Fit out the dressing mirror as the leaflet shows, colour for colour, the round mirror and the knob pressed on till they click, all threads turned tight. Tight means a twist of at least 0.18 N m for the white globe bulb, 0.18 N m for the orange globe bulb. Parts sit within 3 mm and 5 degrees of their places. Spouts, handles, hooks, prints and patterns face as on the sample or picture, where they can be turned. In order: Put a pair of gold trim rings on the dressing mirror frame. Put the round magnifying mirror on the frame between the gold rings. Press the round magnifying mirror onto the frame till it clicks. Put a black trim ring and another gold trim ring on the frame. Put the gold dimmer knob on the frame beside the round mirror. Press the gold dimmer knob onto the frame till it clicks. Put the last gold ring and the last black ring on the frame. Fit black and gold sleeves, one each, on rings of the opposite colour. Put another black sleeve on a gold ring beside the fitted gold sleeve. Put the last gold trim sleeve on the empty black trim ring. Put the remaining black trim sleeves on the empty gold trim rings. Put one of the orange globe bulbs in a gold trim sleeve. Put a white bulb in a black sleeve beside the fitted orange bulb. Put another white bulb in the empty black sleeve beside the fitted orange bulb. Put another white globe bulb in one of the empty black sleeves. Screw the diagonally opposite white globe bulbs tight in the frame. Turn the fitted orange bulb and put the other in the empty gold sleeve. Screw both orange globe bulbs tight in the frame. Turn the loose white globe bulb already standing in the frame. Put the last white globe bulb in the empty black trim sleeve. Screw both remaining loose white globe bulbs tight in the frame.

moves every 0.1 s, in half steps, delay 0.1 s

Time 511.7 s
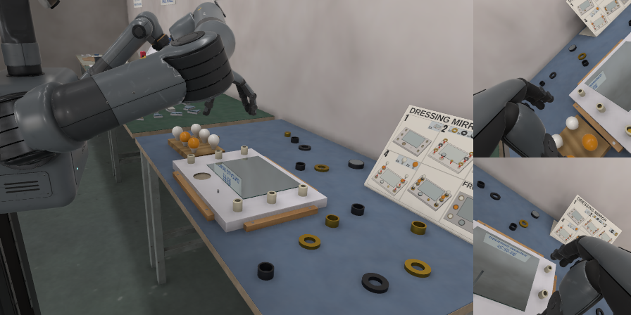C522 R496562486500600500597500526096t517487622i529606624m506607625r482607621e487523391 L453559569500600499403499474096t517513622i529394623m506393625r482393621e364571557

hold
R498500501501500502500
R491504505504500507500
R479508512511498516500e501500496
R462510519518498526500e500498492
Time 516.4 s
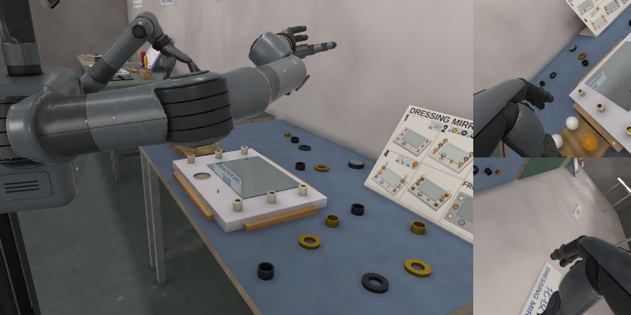C522 R554519490592489538461493592096t517487622i529606623m506607625r482607621e488533368 L453559569499600499403499474096t517513622i529394623m506393625r482393621e364571557

R512498490512504511500
hold
R502500499
R500500500500500500500
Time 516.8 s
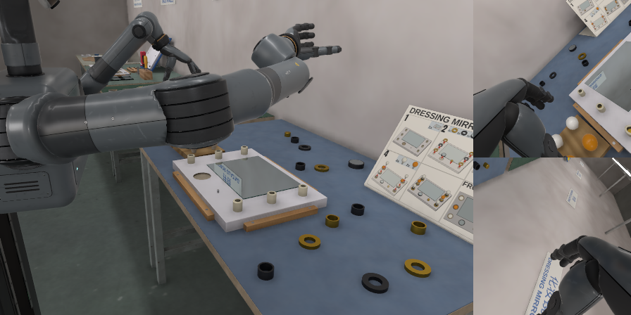C522 R556519489593492536463487592096t517487622i529606623m506607625r482607621e488534368 L453559569499600499403499474096t517513622i529394623m506393625r482393621e364571557

hold
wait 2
R503500497505502503500
R512500490512504511500
R522504481518508520500e501512496
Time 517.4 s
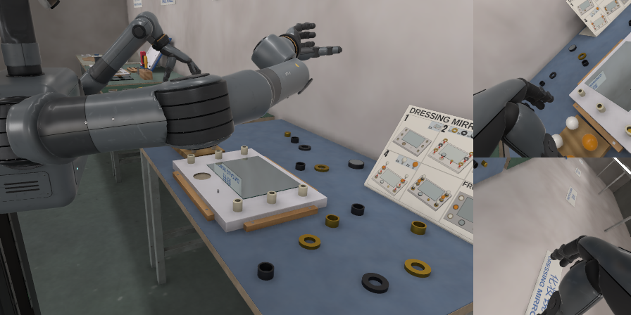C522 R557519488594494534465481592096t517487622i529606623m506607625r482607621e488535367 L453559569500600499403499474096t517513622i529394623m506393625r482393621e364571557

R531508470527514528500e502522493
R543518461533518534500e502528491
R552532450537522541500e502532491
R561554437537528550500e501540489
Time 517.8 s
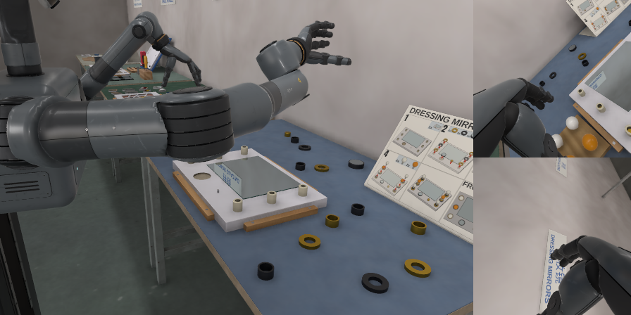C522 R566524479597512523486453587096t517487622i529606623m506607625r482607621e488540366 L453559569500600499403499474096t517513622i529394623m506393625r482393621e364571557

R565576427537534556500e500546485
R562602420535538563500e501546487
R551628415530542568500e496546487
R534648415523542573500e494548487
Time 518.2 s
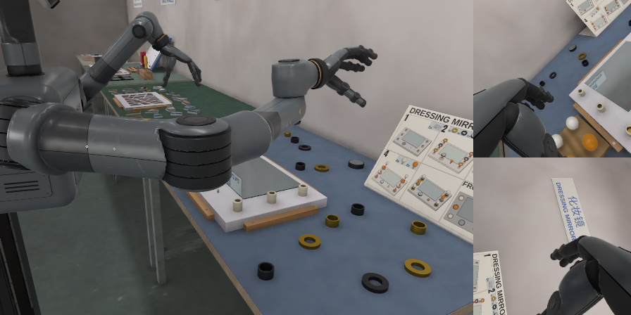C522 R579547461585553505535437569096t517487622i529606623m506607625r482607621e488550363 L453559569500600499403499474096t517513622i529394623m506393625r482393621e364571557

R518650418521542573500e495542491
R503634422520542571500e493538491
R487620433518538570500e495532495
R472608446514532565500e495528495
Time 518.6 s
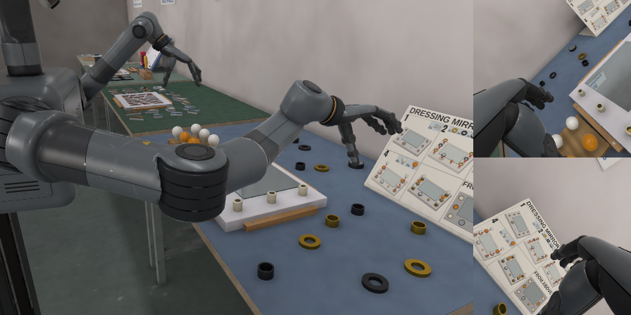C522 R579579444545589497581461543096t517487622i529606623m506607625r482607621e486559361 L453559569499600499403499474096t517513622i529394623m506393625r482393621e364571557

R461594457510526557500e495526495
R458580468509520552500e495522497
R460560478506514542500e496518499
R471538485502508529500
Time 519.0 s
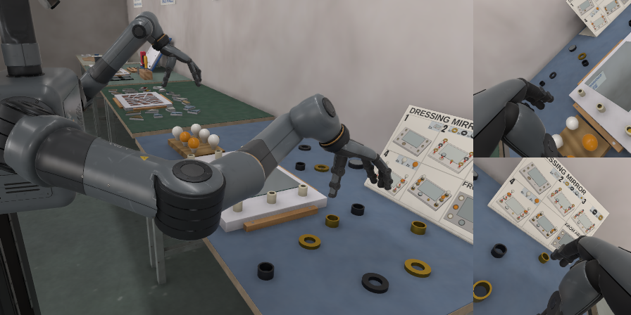C522 R569597437507600500596493528096t517487622i529606623m506607625r482607621e485564360 L454558569500600499403499474096t517513622i529394623m506393625r482393621e364571557

R483522492501504516500
hold
hold
R500498500
hold
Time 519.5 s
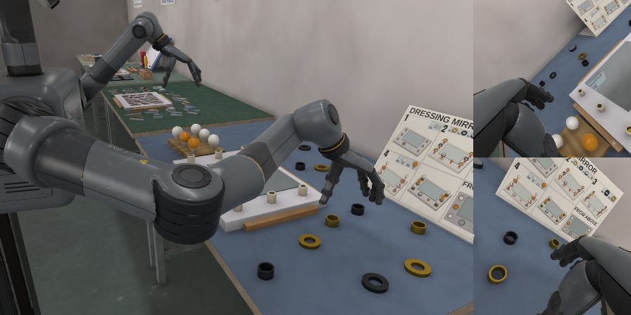C522 R566600436500600500597500526096t517487622i529606623m506607625r482607621e485565360 L453559569499600499403499474096t517513622i529394623m506393625r482393621e364571557

hold
R500500500r500499500
Rr502480501
Rr504449488
Rr505439458
Rr503460449
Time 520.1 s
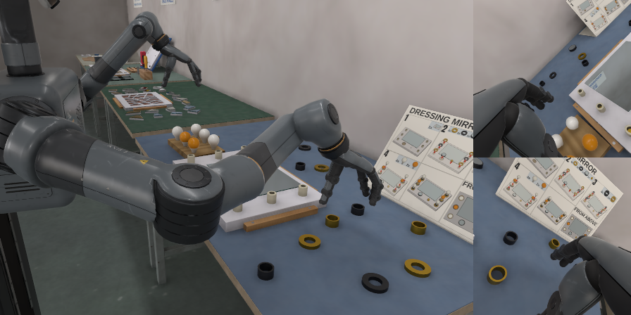C522 R566600436500600500597500526096t517487622i529606623m506607625r486566615e485565360 L453559569499600499403499474096t517513622i529394623m506393625r482393621e364571557

Rr500487463
Rr500498488
Rr500500495
hold
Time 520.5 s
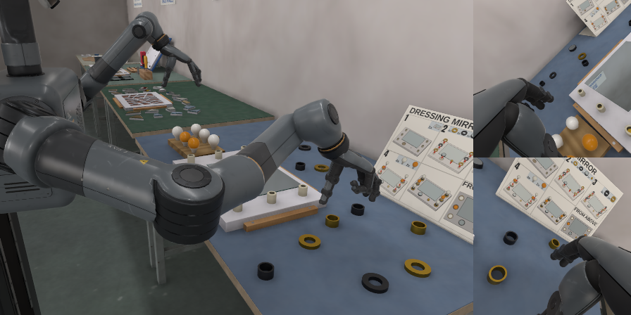C522 R566600436500600500597500526096t517487622i529606623m506607625r487540570e485565360 L453559569499600499403499474096t517513622i529394623m506393625r482393621e364571557

Lr500502500
Rr500500499 Lr502520501
Lr504551488
Lr505561459
